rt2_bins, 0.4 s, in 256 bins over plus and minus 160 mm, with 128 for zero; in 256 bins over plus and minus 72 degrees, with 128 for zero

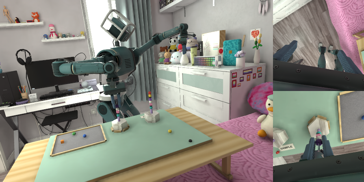R 219 -479 922, 0 0 -100, -77 -64 0, 19. L 517 295 1134, 0 0 -100, 0 -100 0, 110. Base. Camera 649 -1224 1197, -37 90 -24, 93 35 -11

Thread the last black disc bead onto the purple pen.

0 131 124 131 128 128 128 189 128 128 128 128 128 128 0 128 128 128
